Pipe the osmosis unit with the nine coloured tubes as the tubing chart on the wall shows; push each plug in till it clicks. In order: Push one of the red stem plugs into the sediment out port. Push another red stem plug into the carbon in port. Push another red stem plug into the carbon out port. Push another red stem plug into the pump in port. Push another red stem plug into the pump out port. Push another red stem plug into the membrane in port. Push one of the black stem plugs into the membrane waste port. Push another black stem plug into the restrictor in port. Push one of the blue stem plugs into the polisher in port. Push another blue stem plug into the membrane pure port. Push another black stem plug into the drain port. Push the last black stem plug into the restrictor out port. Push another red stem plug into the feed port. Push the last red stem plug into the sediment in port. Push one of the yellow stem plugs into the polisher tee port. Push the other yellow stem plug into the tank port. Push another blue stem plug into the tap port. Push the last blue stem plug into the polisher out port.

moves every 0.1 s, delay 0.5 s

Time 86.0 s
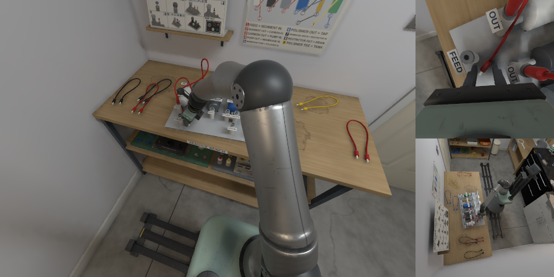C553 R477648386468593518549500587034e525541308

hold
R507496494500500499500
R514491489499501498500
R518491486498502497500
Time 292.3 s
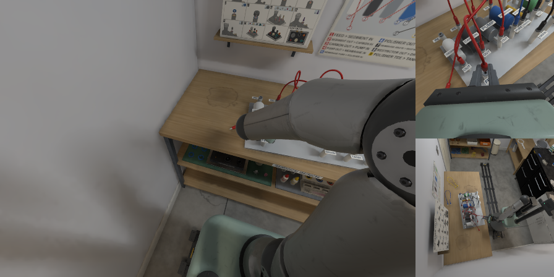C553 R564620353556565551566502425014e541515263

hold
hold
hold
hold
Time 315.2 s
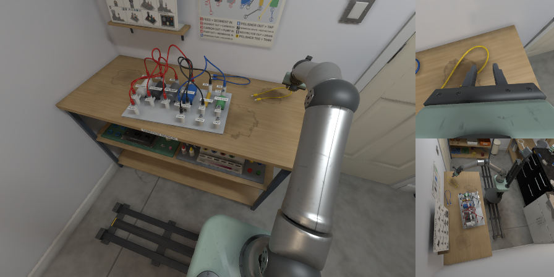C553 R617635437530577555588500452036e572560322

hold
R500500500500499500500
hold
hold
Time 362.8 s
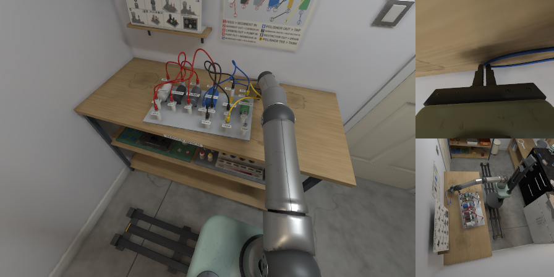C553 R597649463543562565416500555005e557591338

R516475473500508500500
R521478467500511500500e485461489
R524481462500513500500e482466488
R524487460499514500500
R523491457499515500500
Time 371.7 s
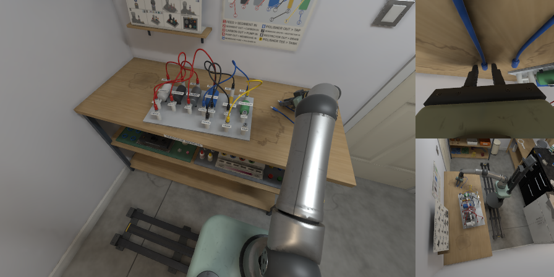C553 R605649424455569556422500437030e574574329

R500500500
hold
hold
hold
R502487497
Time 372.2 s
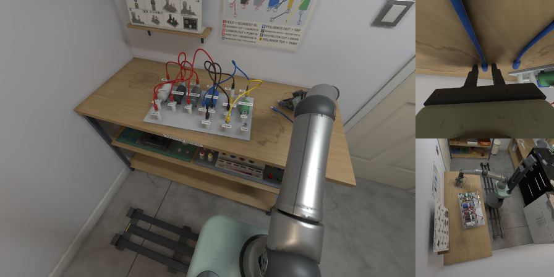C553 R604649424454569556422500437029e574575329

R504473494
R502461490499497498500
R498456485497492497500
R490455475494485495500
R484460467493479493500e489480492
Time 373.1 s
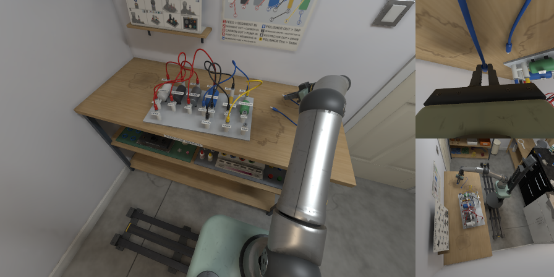C553 R605634420453571553426500433013e573566325

R484472469496474489500
R487471471497474489500
R492471475498474489500
R494471477499474489500
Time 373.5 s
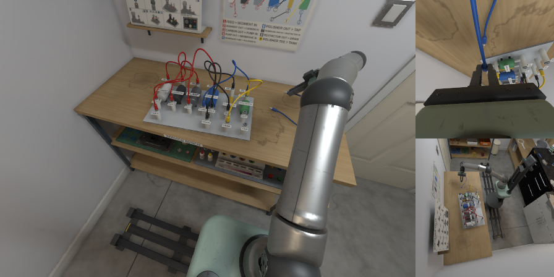C553 R597617405449581528453501412013e568557321

R497472480501474489500e484486490
R499471482502474489500e484486489
R501470484502474490500
R504470486503474490500
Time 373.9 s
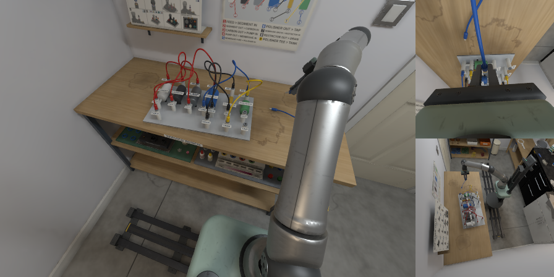C553 R590605391457590505489500401013e560548317

R506471488505474491500
R507471489506474492500
R509471490506475492500
R509471491507475493500
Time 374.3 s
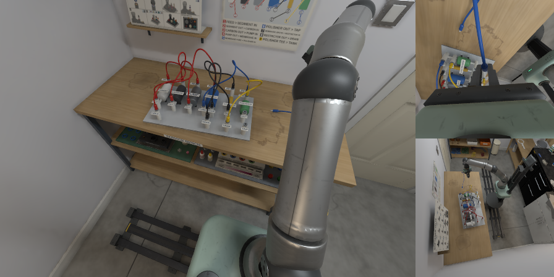C553 R589592382473596493528501404013e554542312

R509471491508474494500
R507472489508474494500
R504475488509475495500
R502476486510475496500
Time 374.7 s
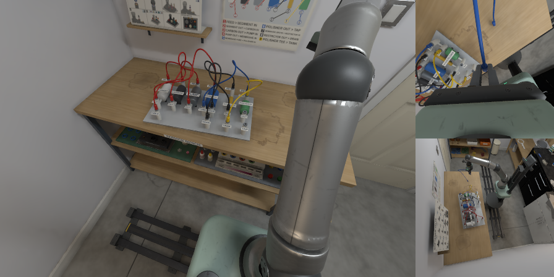C553 R591579376490599493563501422014e551535305

R499478484510475497500
R494480481511475498500
R489482478511475499500
R486485475511476500500
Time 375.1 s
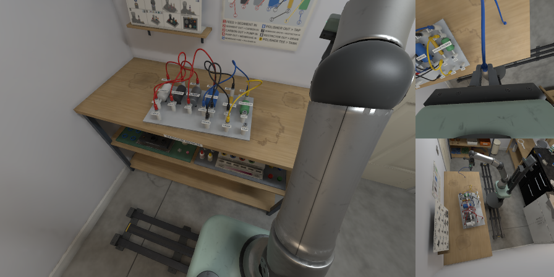C553 R595566372501600502588500453014e550528294

R482490474510478502500
R480493473509480503500
R481496477508484502500
R483499480506488502500
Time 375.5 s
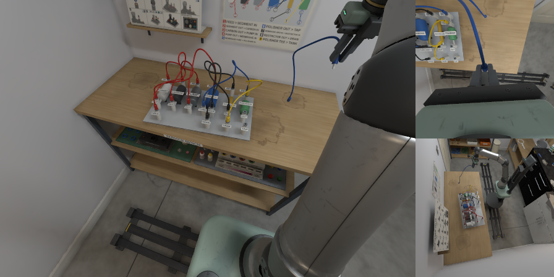C553 R594557365501598519599501490014e550520277

R485501484504491502500
R488501489503494502500
R494500494502497501500
hold
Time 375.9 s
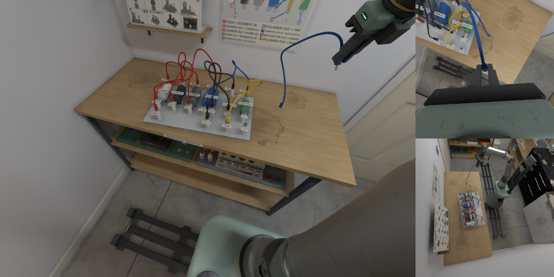C553 R587552354491594533597501524014e550514256

hold
hold
R500500500
hold
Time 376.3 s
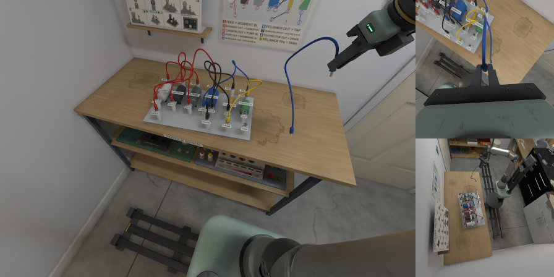C553 R580552347483591538593501538014e551514244

hold
hold
hold
hold
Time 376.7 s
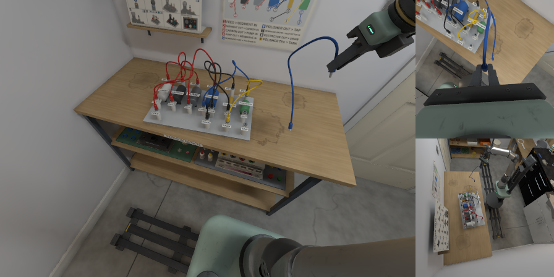C553 R580552346483591538592501539014e551514243

hold
hold
hold
hold
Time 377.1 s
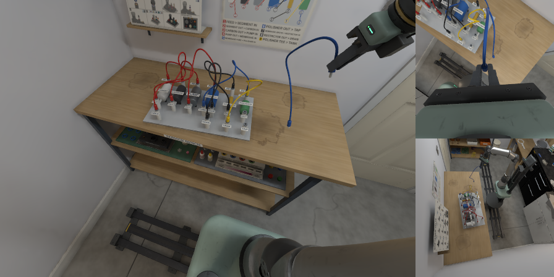C553 R580552346483591538592501538014e551514243

hold
hold
hold
hold
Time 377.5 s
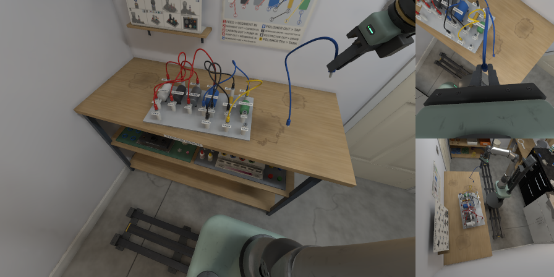C553 R580552346483591538592501538014e551514243

R497500503
R493500506
R491500507
R492499506
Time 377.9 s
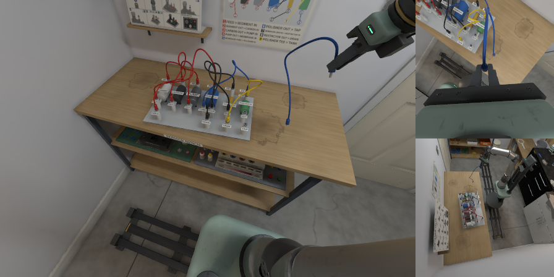C553 R580552346483591538592501538014e551514243

R492499506
R491502507501499501500
R491513507
R492526507
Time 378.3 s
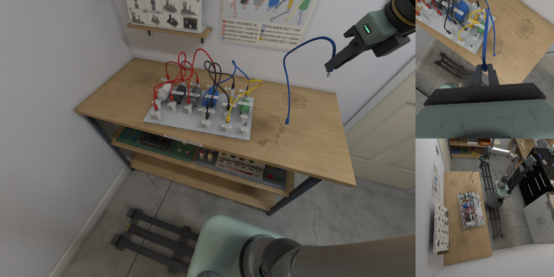C553 R579552347483591538592501538014e551514244

R492538507
R492546506
R493550506
R494551505
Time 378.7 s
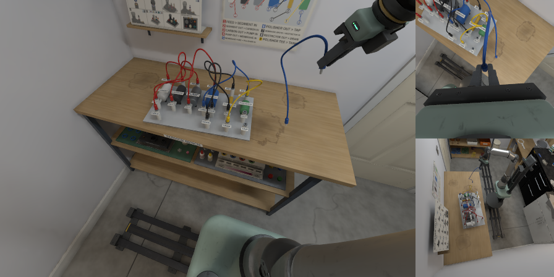C553 R575552350482590539592501539014e550514245

R495551504
R497550502502500500500
R494550503504500502500
R488548506507500503500
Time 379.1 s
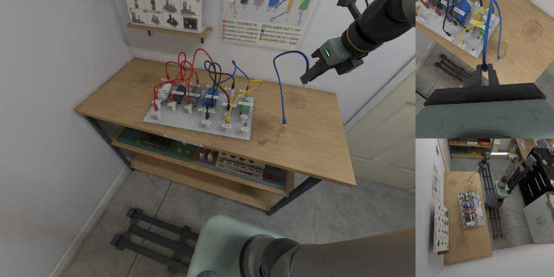C553 R571568353482590539592502539014e550514246

R479542512511500504500
R471535516513500505500
R466524519513500506500
R463514521513500505500
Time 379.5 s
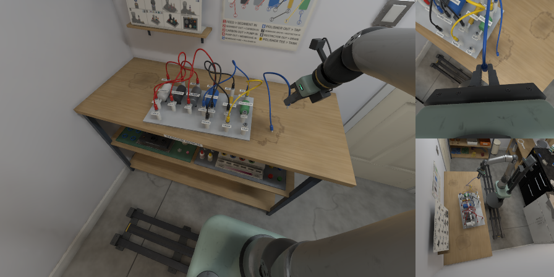C553 R569590355482590540592501539014e550514250

R467510519511500504500
R473512515507500503500
R481513511504500502500
R487512507e492503514
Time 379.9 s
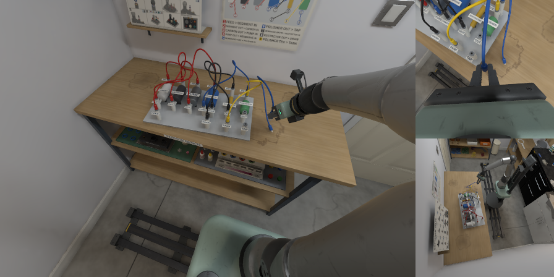C553 R560609360476582552592502540014e549514256

R494507503
R498502501501500500500
hold
hold
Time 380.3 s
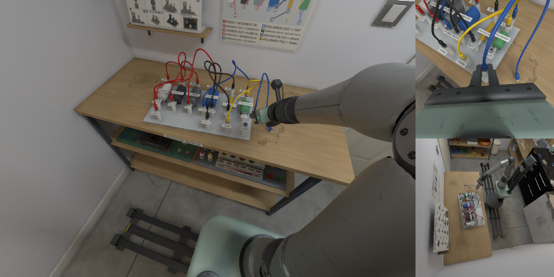C553 R547616368472572563592501539014e546515263

hold
hold
R500501500
R500503501
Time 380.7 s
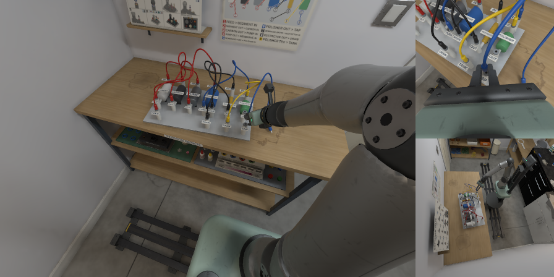C553 R543619370471570565592501539014e544516267

R500505501
R500505500
R500505500501500499500
R500505500
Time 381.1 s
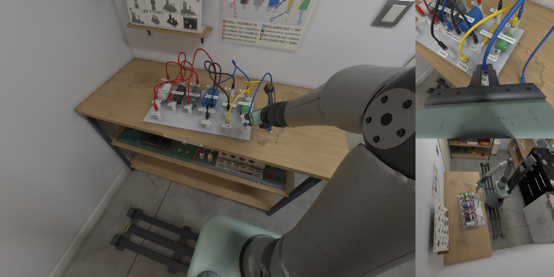C553 R543619369471570565592501539014e544516267

R500505500
R500504500
R500504501
R500505500501500500500
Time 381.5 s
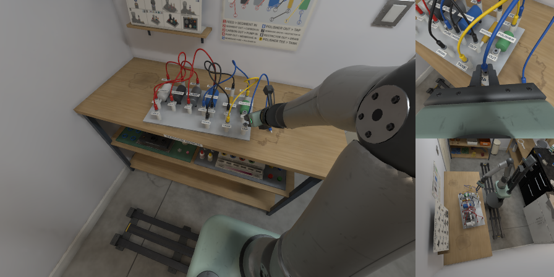C553 R543621370471570565592501539014e544517269

R500505500
R500505500
R501505500
R501505500
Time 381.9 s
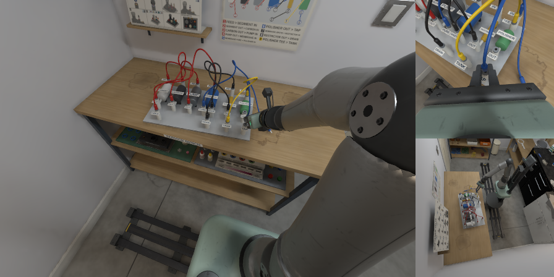C553 R543623370472570566592500539014e544517270

R500505500
R500506501
R500507501
R500507501
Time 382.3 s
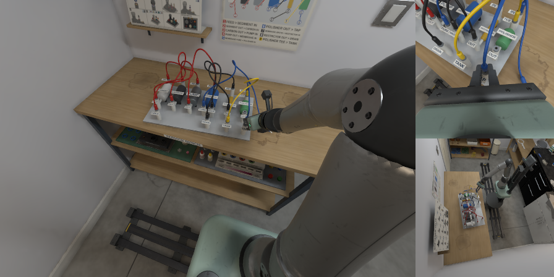C553 R543625370472570566592500539014e543518272

R500507501
R500509501
R500510501
R500511501
